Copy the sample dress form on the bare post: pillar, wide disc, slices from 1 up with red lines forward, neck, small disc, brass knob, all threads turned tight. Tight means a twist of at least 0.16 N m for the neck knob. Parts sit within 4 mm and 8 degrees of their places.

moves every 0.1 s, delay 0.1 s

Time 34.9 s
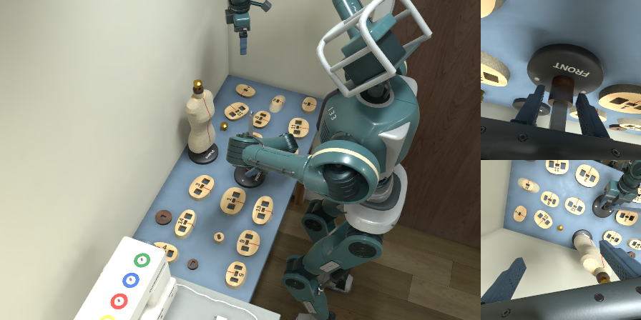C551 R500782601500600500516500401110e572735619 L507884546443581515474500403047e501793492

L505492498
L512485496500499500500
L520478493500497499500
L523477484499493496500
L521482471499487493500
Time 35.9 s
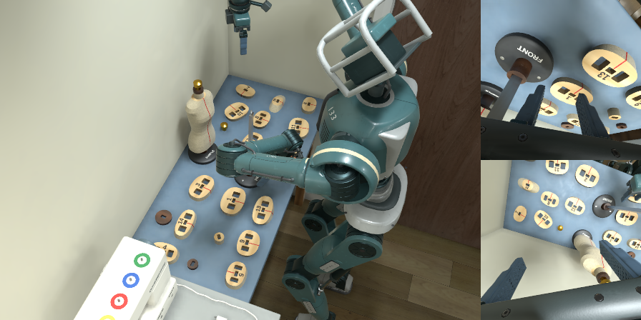C551 R500782601500600500516500401110e572735619 L513872524457590496511500401048e492788477

L453502467505468485500
L450502474507468486500
L449502478509468487500
L447503481510469488500
L446503484512469490500
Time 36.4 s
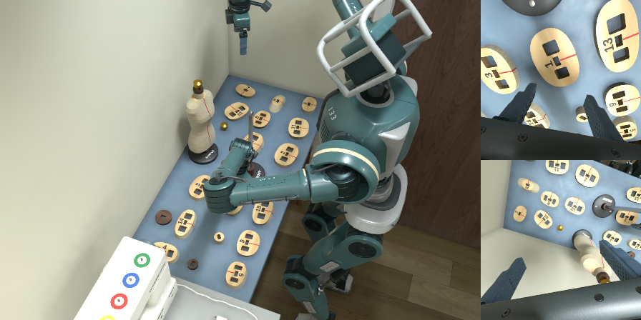C551 R500782601500600500516500401110e572735619 L489872507487599490563500423071e487786446

L444503488513468491500
L442503490514468492500
L441504492514469494500
L440505494514470497500
L441505496513473498500
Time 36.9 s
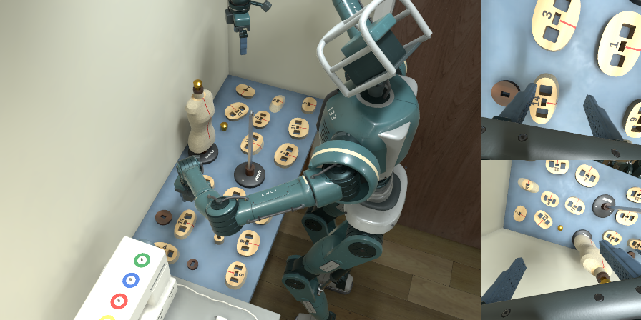C551 R500782601500600500516500401110e572735619 L460874501504599511595500469071e490790434

L446505498512477499500
L458504499509483500500
L472504499505489501500
L485503500502494501500
hold
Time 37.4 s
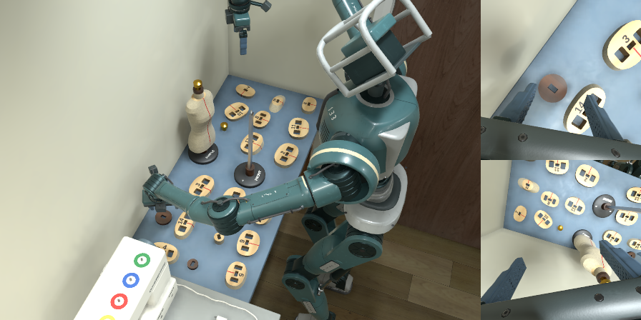C551 R500782601500600500516500401110e572735619 L435876499499595530600499506071e491796440

hold
hold
L500500500
L499504500
L499512500
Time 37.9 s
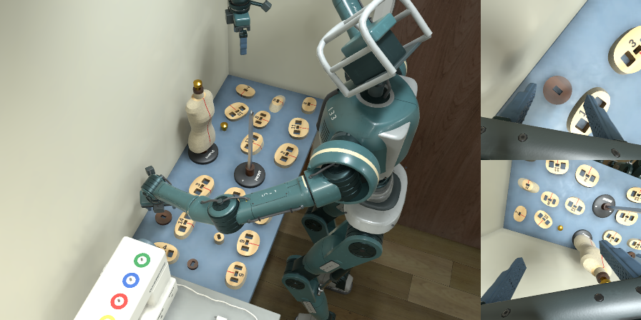C551 R500782601500600500516500401110e572735619 L433876499498595531600500509071e491796441

L500520501
L500525500500500501500
L500525500
L500522500
L500517501
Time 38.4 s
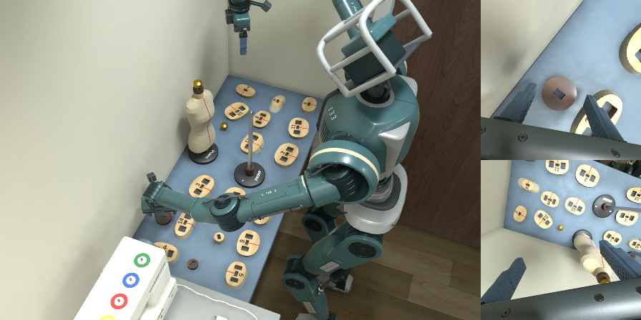C551 R500782601500600500516500401110e572735619 L433886499497595531600501508071e492802446

L500512500
L500507499
hold
hold
L500500500500500500460
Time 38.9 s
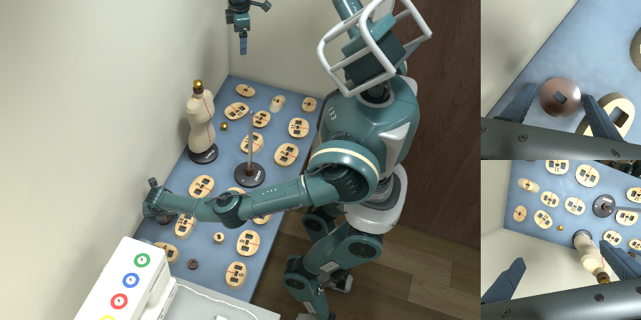C551 R500782601500600500517500401110e572735619 L433892499497595531600501509071e493805450

L500500500500500500460
L500500500500500500460
L500500500500500500460
L500499500500500500490
L499494500500500500490
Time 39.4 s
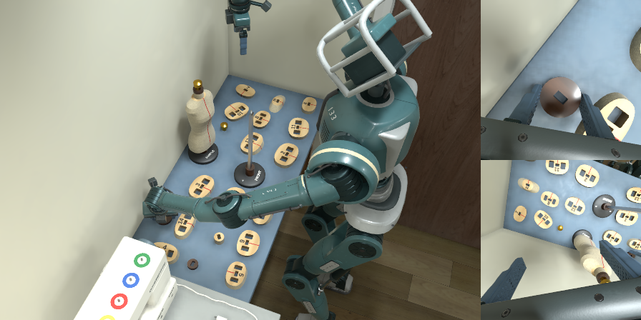C551 R500782601500600500516500401110e572735619 L433892499497595531600501508056e493805450

L500486501500501500490
L503475504500503500500
L508465508500506500500
L516458513500510500500
L524457518500514499500
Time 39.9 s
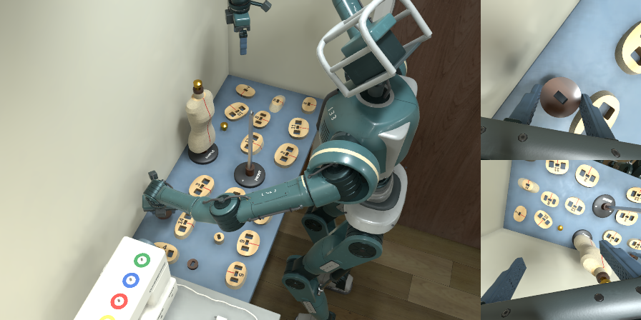C551 R500782601500600500516500401110e572735619 L434882501498595531600501504056e491800444

L529457520500517499500
L530458521500518499500e495477492
L531458520500519500500e494477496
L531459520500519499500
L530460520500519499500
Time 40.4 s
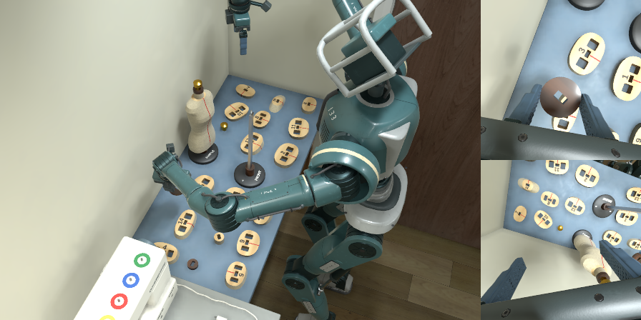C551 R500782601500600500516500401110e572735619 L449860511506595530597501476056e489788437

L530460520500519499500
L529461519500520500500
L529462518500520500500
L528462518500519499500
L529462518500519499500
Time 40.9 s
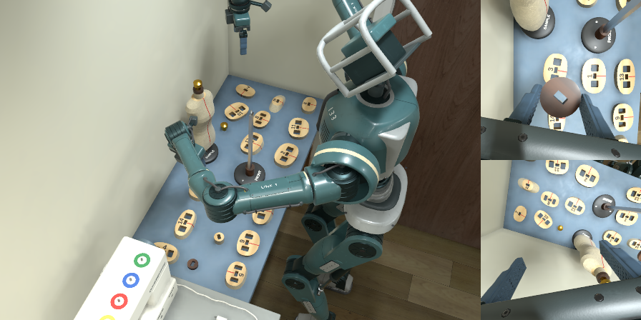C551 R500782601500600500516500401110e572735619 L464840520516595526583501444056e487779439

L529463518500519500500
L528462518500519500500
L529461518500520500500
L530461519500520499500
L531461519500519499500
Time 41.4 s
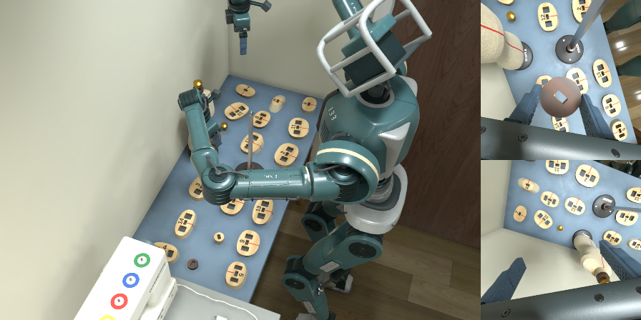C551 R500782601500600500516500401110e572735619 L479820530524595518559501419056e486771448

L532461519500518500500e502478526
L535464519500517500500
L536470520500516500500
L535483518500514500500
L532496516500511499500
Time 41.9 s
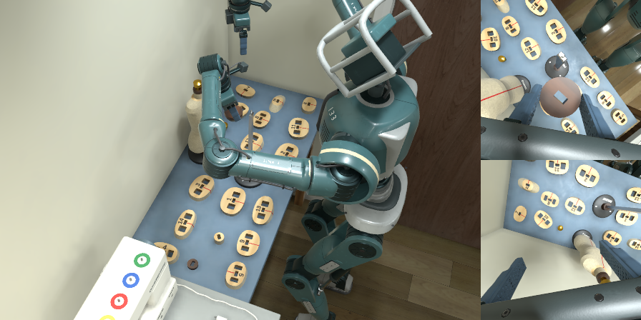C551 R500782601500600500516500401110e572735619 L497801540529595509530500405056e487761461

L526505513500508499500
L520509509500506500500
L511512505
L504512502
L501508500
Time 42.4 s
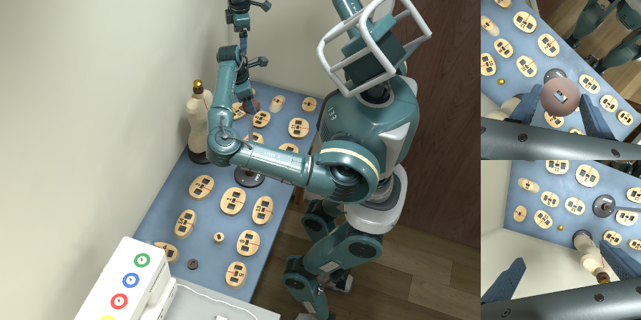C551 R500782601500600500517500401110e572735619 L509803546530595505516500401056e489761469

L500503500
hold
hold
L500500500500498500508
L500501500500497500500
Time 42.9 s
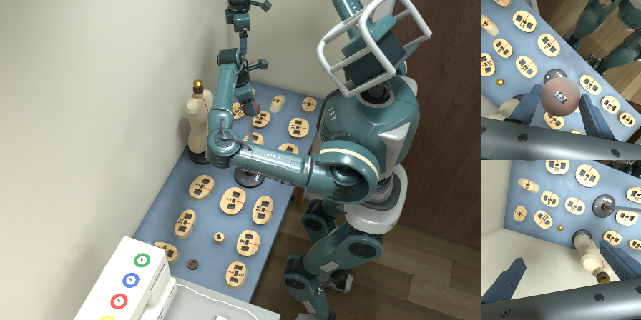C551 R500782601500600500516500401110e572735619 L509805546530595505517500401056e488762469

L500506499
L500511499500499500500
L499513500
L499513500500500499500
L500513500501500494500
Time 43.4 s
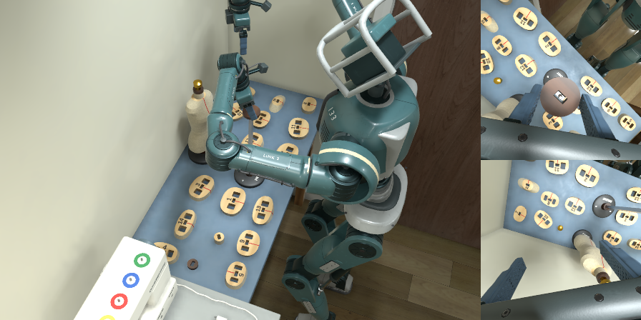C551 R500782601500600500516500401110e572735619 L509809546530595506519500402057e488764468

L501513500503500488500
L501511500505500478500
L502508500506500470508
L503506501506500467500
L503507501506500470500
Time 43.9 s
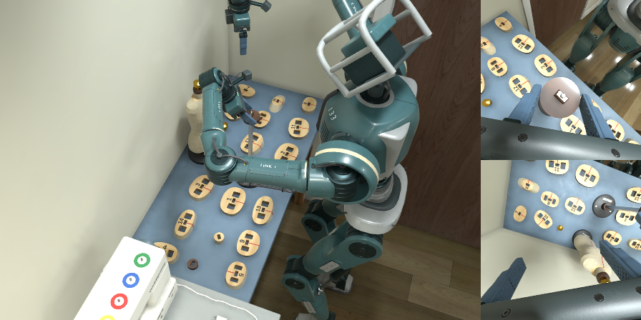C551 R500782601500600500517500401110e572735619 L509814546561579512520500402057e487776465

L502522500
L502538500500500498500e503516501
L502548501499500504500
L501551500
L501553500500500501500
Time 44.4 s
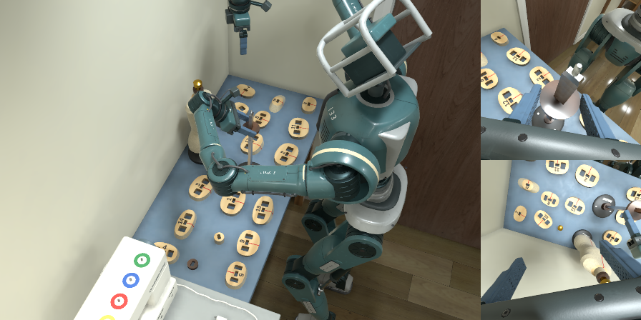C551 R500782601500600500516500401110e572735619 L510831546573566514520500402057e489789465

L500552500
L500551500
L500551500
L500551500
L500549500
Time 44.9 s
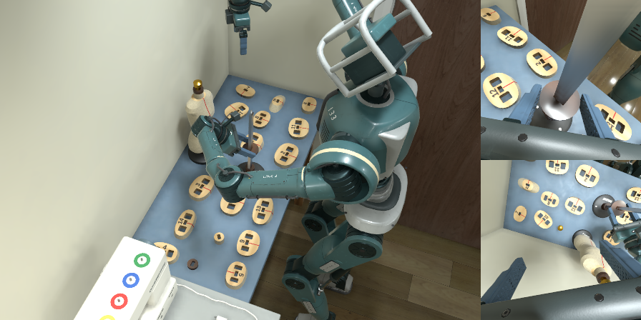C551 R500782601500600500516500401110e572735619 L510858546573567514519500402057e494802469

L500544500
L500537500
L500527500
L500518500
L500509500
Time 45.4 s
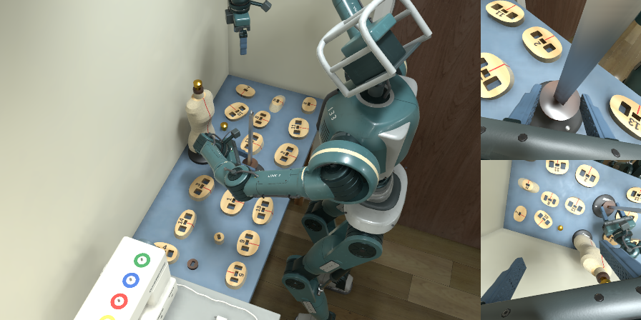C551 R500782601500600500516500401110e572735619 L510877546573567514519500402057e501810476

hold
hold
L500500500500500500514
hold
hold
hold
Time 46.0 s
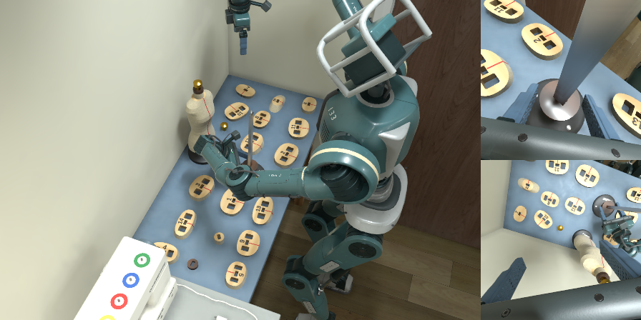C551 R500782601500600500516500401110e572735619 L510878545573567514519500402070e502811477

L499499500
L495496500
L490491498
L482483496500500501500
L475478492500502503500
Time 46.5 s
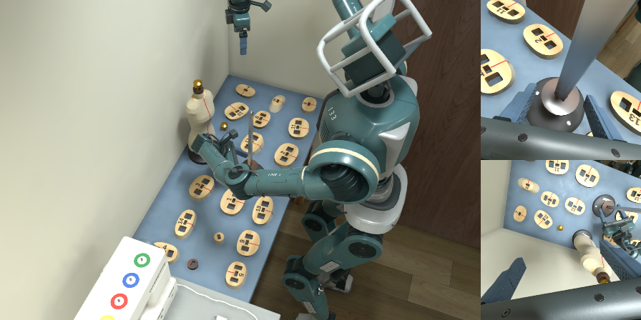C551 R500782601500600500516500401110e572735619 L507876545573567514519500402071e501810477

L473481483498508512500
L476489473497513521500
L481495468498516526500
L485500467499518528467
L492506467501518529500
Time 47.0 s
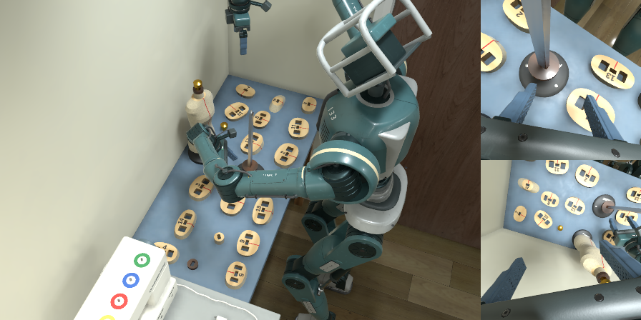C551 R500782601500600500516500401110e572735619 L495869533550586501500501400071e493800468

L497511467503518529500e489480465
L501513469504517526500
L503512473505515522500
L503510479504510515500
L502507486503506509500
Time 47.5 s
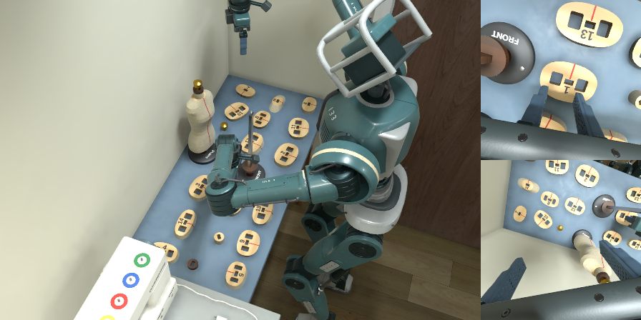C551 R500782601500600500517500401110e572735619 L494874518505600499471500404038e488791451

L501504494501503504500
hold
L500500500
hold
L500501500
L499508499
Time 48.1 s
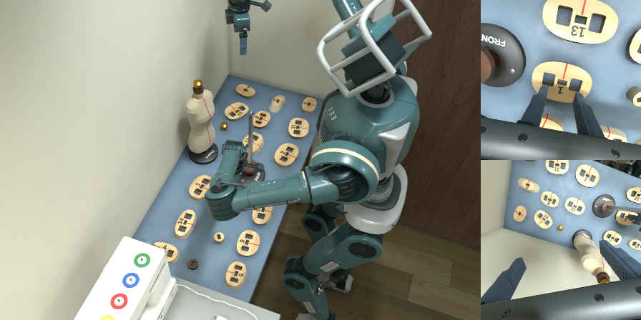C551 R500782601500600500516500401110e572735619 L494876515500600500467500406038e488791447

L499516499
L499523498
L500525499
L500524500
L500520500
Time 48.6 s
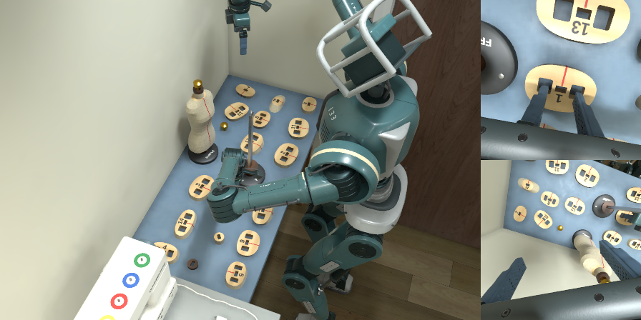C551 R500782601500600500516500401110e572735619 L494886515500600500467500406038e490796448

L500514500
L500509500
L500505500
hold
hold
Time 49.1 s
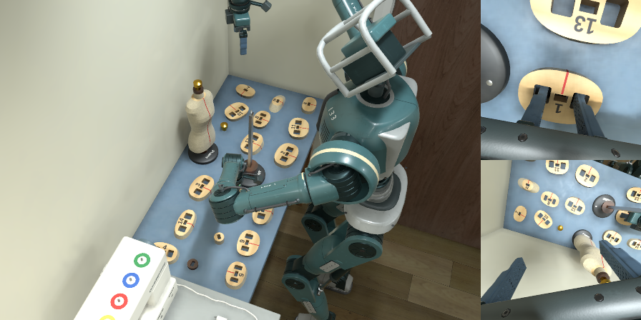C551 R500782601500600500516500401110e572735619 L494891515500600500467500406038e491799450

L500499500500500500462
hold
L500500500
hold
L500499500
L500494500
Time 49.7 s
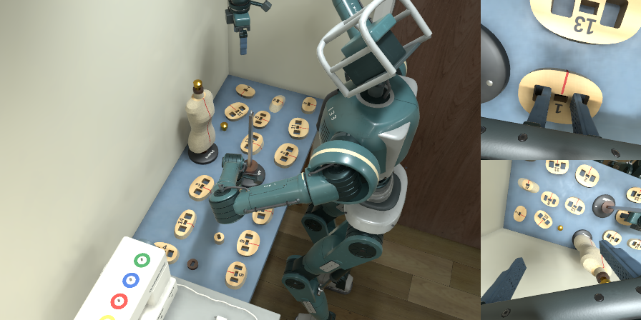C551 R500782601500600500516500401110e572735619 L494891515500600500467500406029e491799450

L500486500
L498473500
L497461499
L496451498
L497447498
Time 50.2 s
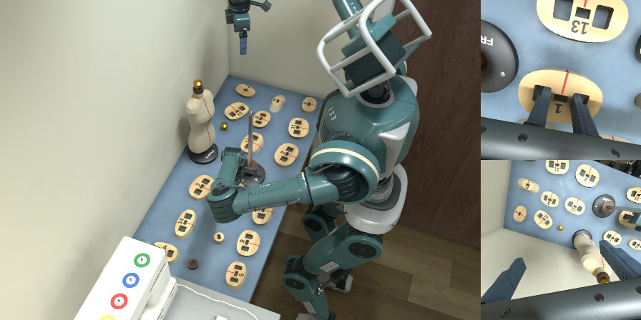C551 R500782601500600500516500401110e572735619 L493881514500600500467500406029e489794447

L497445500
L498445502
L499445503
L499445504
L500445506e498470503
